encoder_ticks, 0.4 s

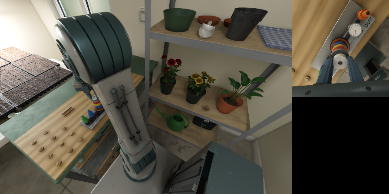R joints 19 7 5 115 -1 58 -147, 447 -97 994, -1 0 -100, -72 -70 1, 28. Torso joints 449. Base. Camera -33 85 1458, 37 -55 -75, -83 -56 0
2264,2128,2111,3359,2034,2709,375,28,449,0,0,2048

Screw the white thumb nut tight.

2237,2129,2080,3358,2042,2710,752,0,449,0,0,2048
